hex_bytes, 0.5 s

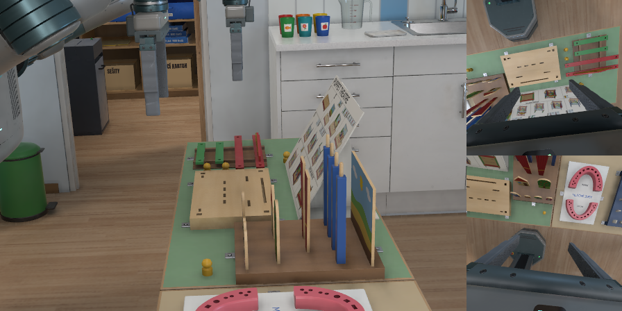R -155 310 1303, 0 100 0, -2 0 -100, 128. L -3 355 1779, 0 100 0, 2 0 100, 128. Base. Camera 660, -1 31 95, 100 4 0

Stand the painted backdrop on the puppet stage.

7FF7EF7FC800800800000801811803800800800000BF4D4E854
